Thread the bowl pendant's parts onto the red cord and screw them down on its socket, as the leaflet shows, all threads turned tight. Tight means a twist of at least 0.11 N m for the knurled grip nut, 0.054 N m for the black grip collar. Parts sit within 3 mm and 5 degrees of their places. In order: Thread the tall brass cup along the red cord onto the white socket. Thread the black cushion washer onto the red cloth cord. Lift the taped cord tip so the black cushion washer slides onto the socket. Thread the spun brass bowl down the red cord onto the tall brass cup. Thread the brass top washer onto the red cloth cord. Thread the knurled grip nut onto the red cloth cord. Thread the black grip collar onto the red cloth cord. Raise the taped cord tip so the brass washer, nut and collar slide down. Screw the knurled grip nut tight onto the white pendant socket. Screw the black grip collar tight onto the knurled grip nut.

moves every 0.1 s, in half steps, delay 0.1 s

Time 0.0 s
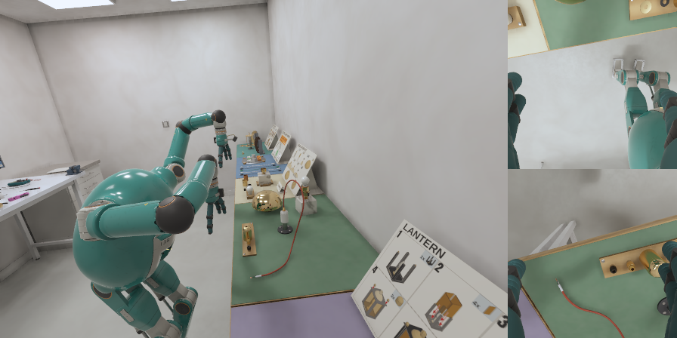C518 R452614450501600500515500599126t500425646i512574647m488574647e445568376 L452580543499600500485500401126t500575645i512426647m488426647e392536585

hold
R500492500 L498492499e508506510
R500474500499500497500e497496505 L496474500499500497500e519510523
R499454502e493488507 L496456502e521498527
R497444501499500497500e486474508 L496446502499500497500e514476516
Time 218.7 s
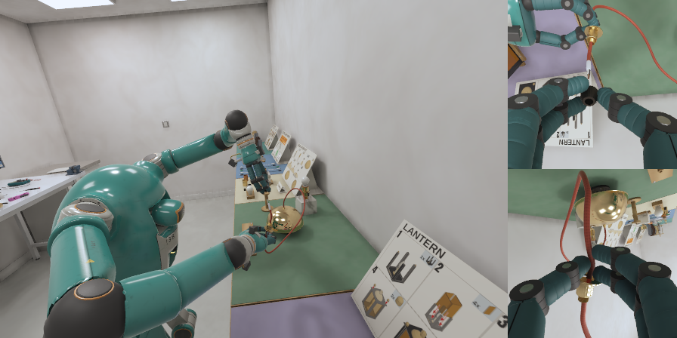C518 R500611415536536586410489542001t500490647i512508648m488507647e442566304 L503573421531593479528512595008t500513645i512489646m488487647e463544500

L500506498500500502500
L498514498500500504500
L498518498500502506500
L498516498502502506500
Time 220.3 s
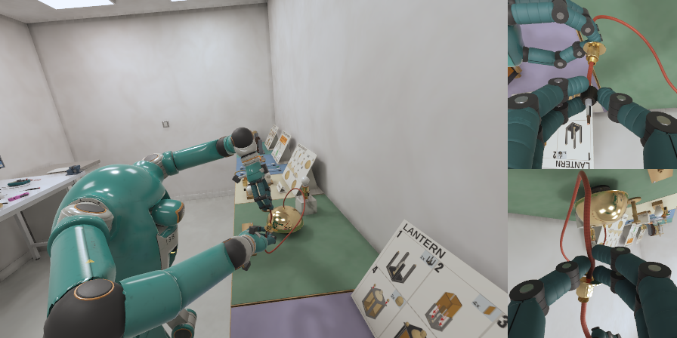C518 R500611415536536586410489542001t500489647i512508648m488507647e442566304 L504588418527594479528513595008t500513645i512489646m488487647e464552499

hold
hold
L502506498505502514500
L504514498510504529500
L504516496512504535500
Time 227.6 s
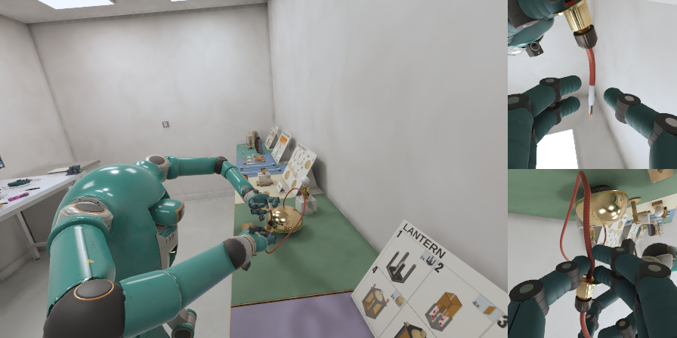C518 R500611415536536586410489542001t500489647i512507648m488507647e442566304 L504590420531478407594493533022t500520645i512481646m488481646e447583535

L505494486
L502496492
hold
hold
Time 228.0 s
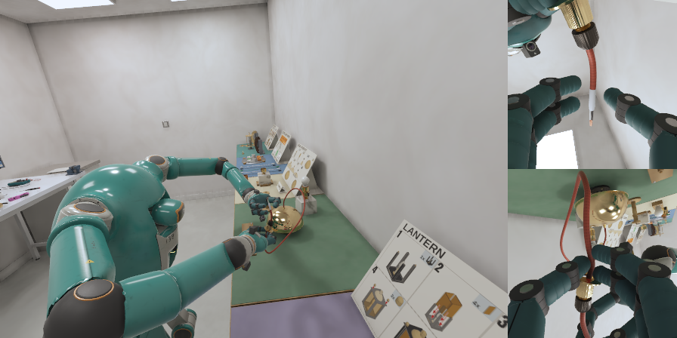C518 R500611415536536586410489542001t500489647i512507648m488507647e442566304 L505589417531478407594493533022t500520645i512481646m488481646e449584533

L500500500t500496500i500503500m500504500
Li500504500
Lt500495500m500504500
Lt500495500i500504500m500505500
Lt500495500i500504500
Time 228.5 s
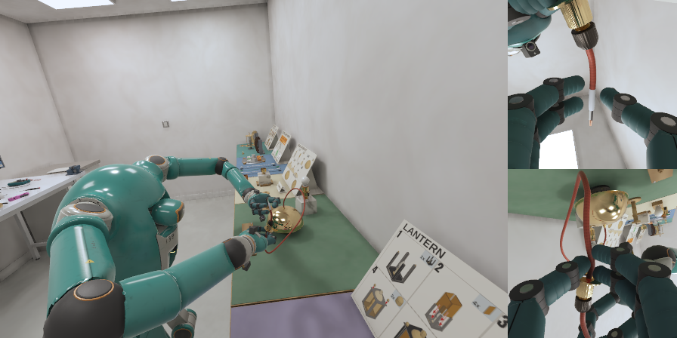C518 R500611415536536586410489542001t500489647i512507648m488507647e442566304 L505589417531478407594493533014t500515645i512485646m488484646e449584533

Lt500495500i500504500m500505500
Lt500495500i500504500m500505500
Lt500495500i500504500m500505500
Lt500495500i500504500m500505500
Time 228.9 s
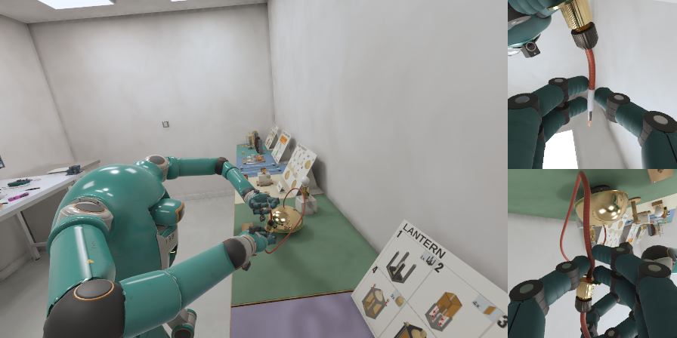C518 R500611415536536586410489542001t500489647i512507648m488507647e442566304 L505589417531478407594493533004t500510645i512489646m488489647e449584533

Lt500501500i500505500m500501500
Li500505500
Lt500496499i500502499m500503499
Lt500492497i500503498m500505498
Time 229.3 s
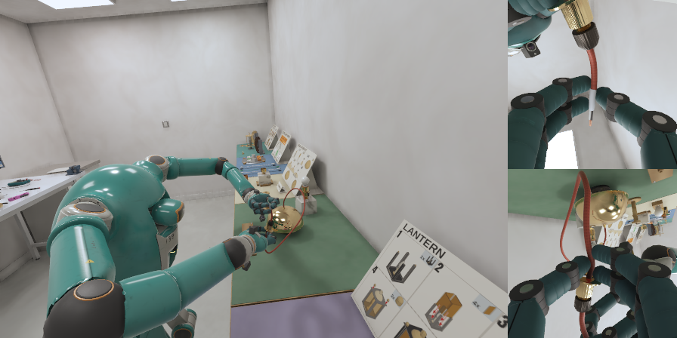C518 R500611415536536586410489542001t500489647i512507648m488507647e442566304 L505589417531478407594493533003t500511646i512492647m488491647e449584533

Lt500490496i500504497m500507497
Lm500506498
Li500505498
hold
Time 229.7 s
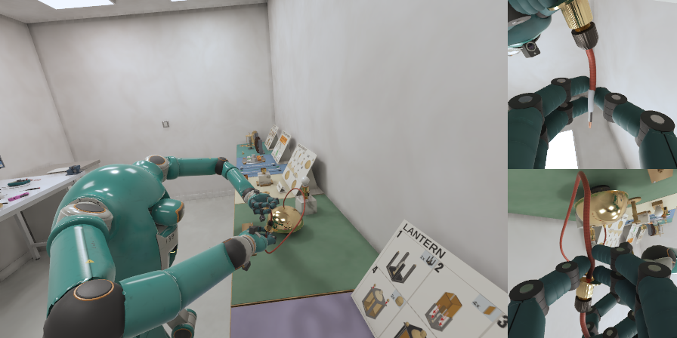C518 R500611415536536586410489542001t500489647i512507648m488507647e442566304 L505589417531478407594493533000t500508645i512491646m488492646e449584533

hold
Lt500494497i500504498m500504498
Lt500500499i500500499m500500499
Lt500506500i500496500m500495500
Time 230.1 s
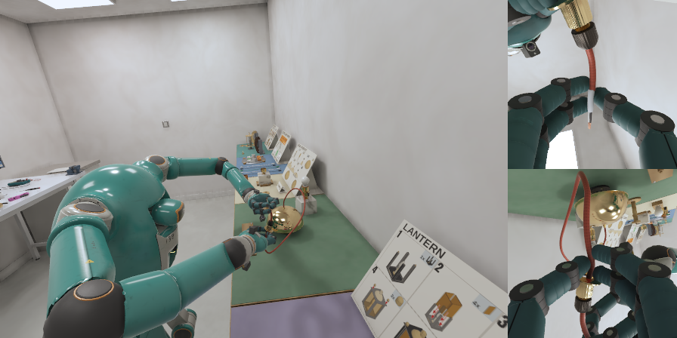C518 R500611415536536586410489542001t500489647i512507648m488507647e442566304 L505589417531478407594493533000t500508645i512491646m488492647e449584533

Lt500508500i500495500m500494500
Lt500508501i500495501m500494501
Lt500504500m500496500
Lt500501500i500499500m500498500
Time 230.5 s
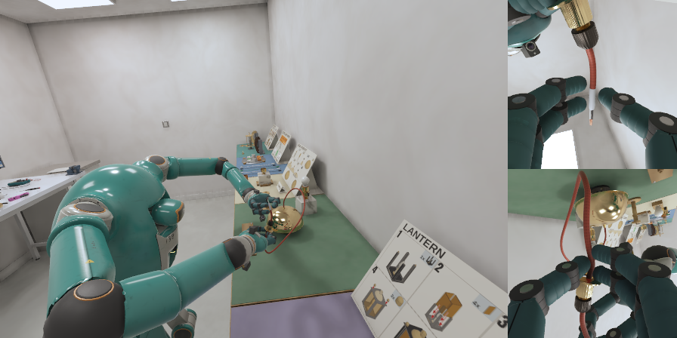C518 R500611415536536586410489542001t500489647i512507648m488507647e442566304 L505589417531478407594493533012t500515645i512486646m488487647e449584533

hold
L500500502
L498502504
L498502504t500496500i500504500m500505500
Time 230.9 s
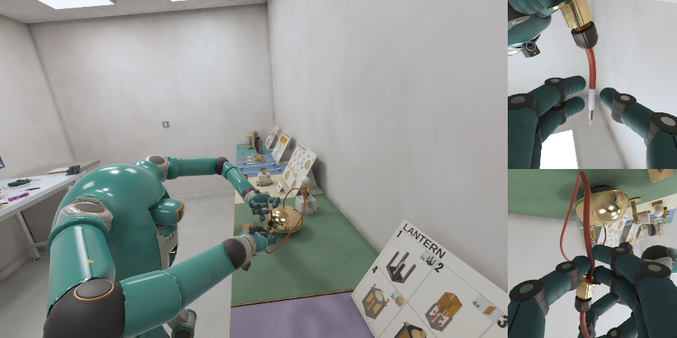C518 R500611415536536586410489542001t500489647i512507648m488507647e442566304 L505589418531478408594493533013t500516645i512486646m488485647e449584534

hold
L500500502t500496500m500505500
Lt500496500i500504500m500505500
Lt500496500i500504500m500505500
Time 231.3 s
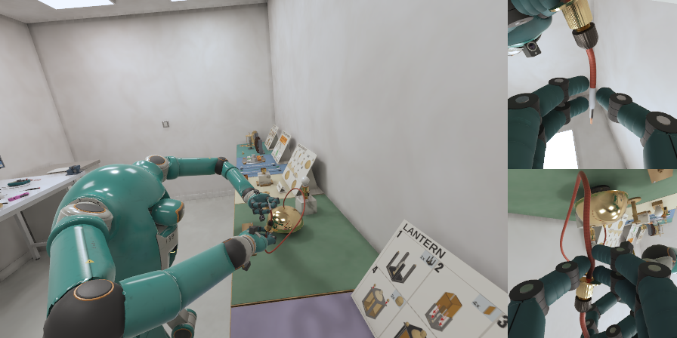C518 R500611415536536586410489542001t500489647i512507648m488507647e442566304 L505589418531478408594493533005t500512645i512489646m488490647e448584534

Lt500501500i500504500m500505500
Lt500501500i500505500m500500499
Li500506500
Li500506500
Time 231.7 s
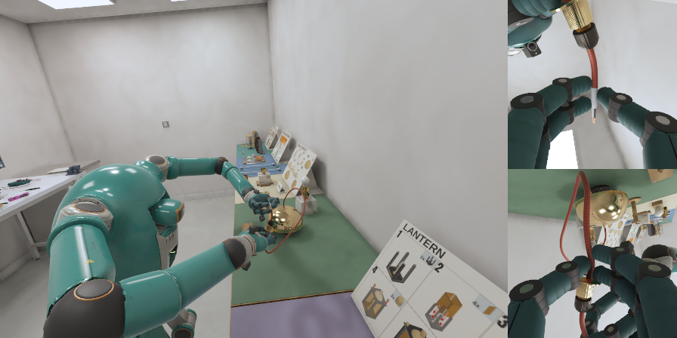C518 R500611415536536586410489542001t500489647i512507648m488507647e442566304 L505589418531478407594493533004t500513646i512492647m488492647e448584534

Li500504499
Lt500495498m500503499
Lt500493497i500504497m500504499
Lm500504499
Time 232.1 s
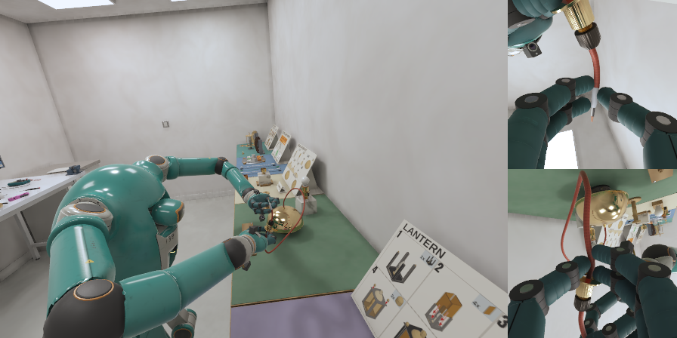C518 R500611415536536586410489542001t500489647i512507648m488507647e442566304 L505589418531478407594493533003t500513646i512493648m488492646e448584534

hold
Li500505498
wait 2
Rt500506497i500496498m500496498
Rt500502498i500500498m500501499
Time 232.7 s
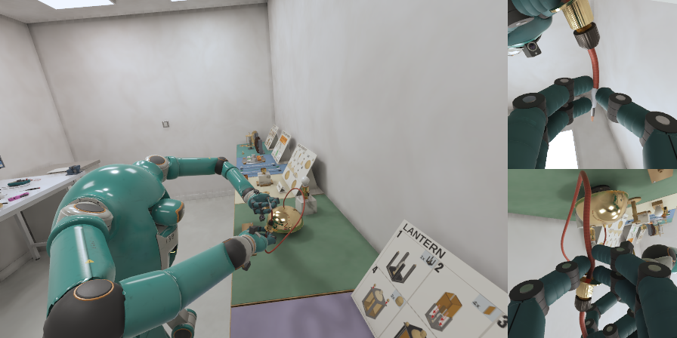C518 R500611415536536586410489542001t500489647i512507648m488507647e442566304 L505589418531478407594493533002t500512645i512493647m488493646e448584534

Rt500496499i500506499m500506500
Rt500495499i500507499m500508500
Rt500494499i500507500m500508500
Rt500497500i500504500m500504500
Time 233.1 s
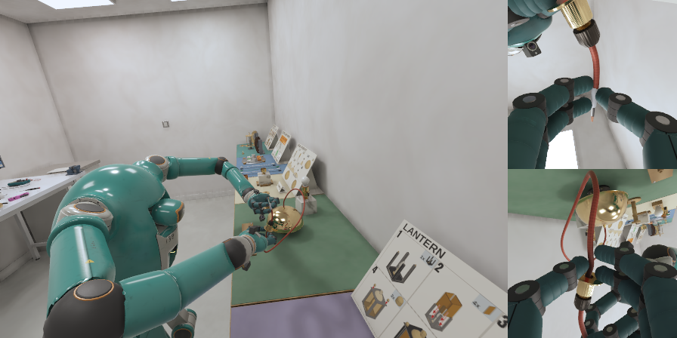C518 R500611415535536586410489542007t500487646i512511646m488511647e442566304 L505589418531478407594493533002t500512645i512493647m488493646e448584534

hold
hold
R495494486t500493500i500507500m500507500
R486484463
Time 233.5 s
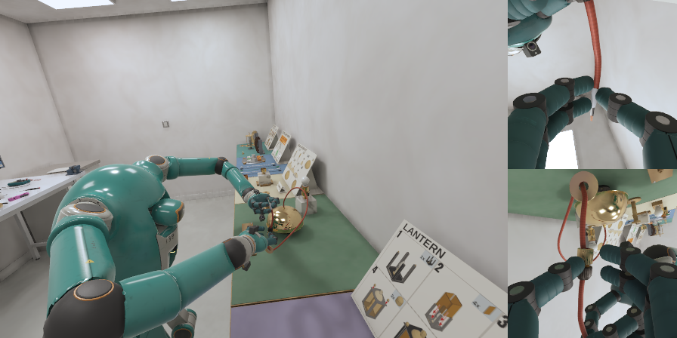C518 R500611415535536586410489542014t500484646i512515646m488515647e442566304 L505589418531478407594493533002t500512645i512493647m488492646e448584534

R479476445
R476472436
R480472439502502498500
R483474445508504492500
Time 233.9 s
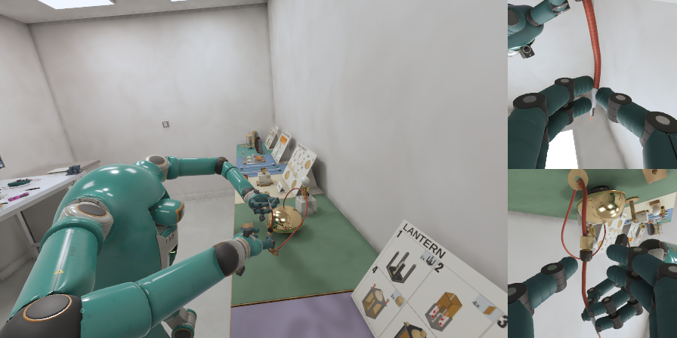C518 R496607404536536586410489542027t500477646i512522647m488522647e431565297 L505589418531478407594493533002t500512645i512493647m488492646e448584534

R487476449513506489500
R489476449513506487500
R489472447513506487500
R489472447513506487500 L500498500
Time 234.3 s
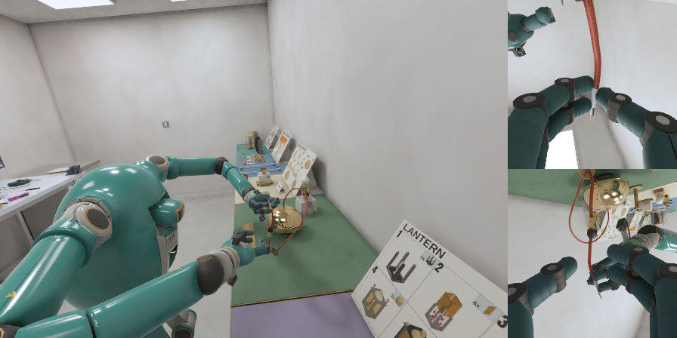C518 R493601392541527587411492545028t500477646i512522647m488522647e416569290 L505589418531478407594493533002t500512645i512493647m488492646e448584534

R489470443515506487500 L499480510500496500500
R490468437515506485500 L501452522502492500500
R486466433517508485500 L502434532504490500500
R484462427517510483500 L502424536504488500500
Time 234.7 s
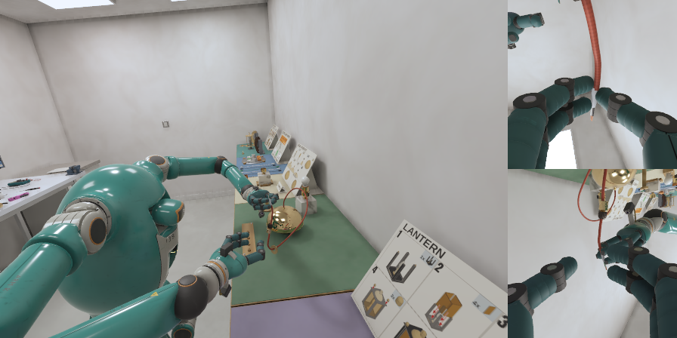C518 R491594380547514587412497548028t500477646i512522647m488522647e402575287 L505585421533478408593493536002t500512645i512493647m488492646e447582537

R488466431515508485500 L502420540506486502500t500494498m500504499e470490536
R494482464508504492500 L500422540506486502500i500506498e470506532
R499496490 L502424536504486500500t500493497m500505498e473536518
R500498502 L502426534504488500500e480560501
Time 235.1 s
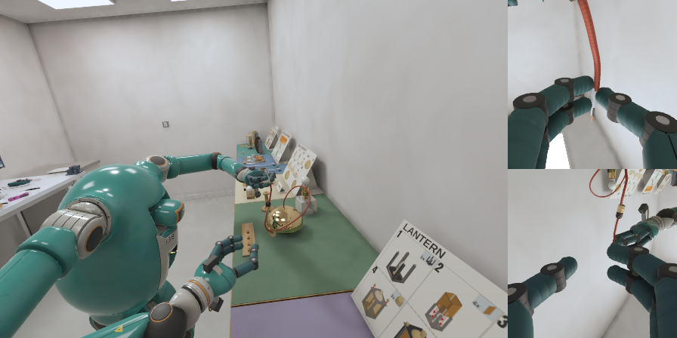C518 R488587367553501585415500553028t500477646i512522647m488522647e389583286 L505568429543483411589492544002t500512645i512493647m488493646e440579545

L502430534504488502500e488550495
L504430536504486502500
L502420538502486500500
L502418540504486500500e499464512
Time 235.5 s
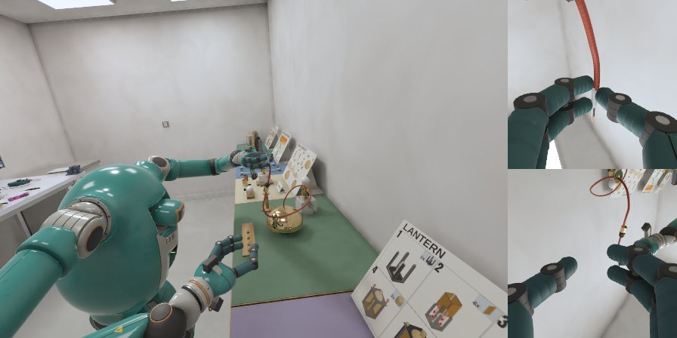C518 R488587367553501585415500553028t500477646i512522647m488522647e389583286 L506552437551486415585491552001t500511645i512493647m488493646e438588545

L502420540504486500500
L502418540504486500500
L502420538506486502500e497440512
L502420538506488502500e493434512
